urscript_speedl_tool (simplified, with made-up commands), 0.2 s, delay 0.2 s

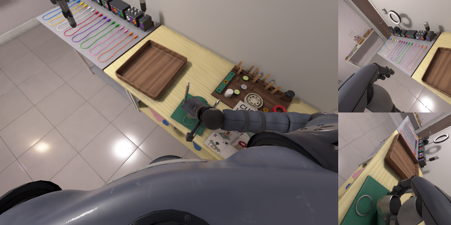R 109 622 279, 24 94 24, -71 0 70, 40, tips 16 19 124, 24 73 125, 6 74 125, -10 42 56, -22 42 51. L -272 229 404, 0 100 1, 46 0 -89, 96, tips 15 12 123, 21 -106 124, 4 -106 125, -13 -107 122, -28 -104 102. Base. Head -12 66. Camera 754, 0 91 41, 100 0 0

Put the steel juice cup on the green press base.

right: speedl(in_tool([0.046, -0.002, 0.115, 0.00, 0.00, 0.00]), a=5)
right: rq_move(189)
right: set_thumb([0.000, 0.000, 0.000])
right: set_index([0.000, 0.000, 0.000])
right: set_middle([0.000, 0.000, 0.000])
right: set_ring([0.000, 0.000, 0.000])
right: set_little([0.000, 0.000, 0.000])
left: speedl(in_tool([0.000, 0.000, 0.000, 0.00, 0.00, 0.00]), a=5)
left: rq_move(0)
left: set_thumb([0.000, 0.000, 0.000])
left: set_index([0.000, 0.000, 0.000])
left: set_middle([0.000, 0.000, 0.000])
left: set_ring([0.000, 0.000, 0.000])
left: set_little([0.000, 0.000, 0.000])
set_base([0.000, 0.000, 0.00])
set_head([0.00, 0.00])
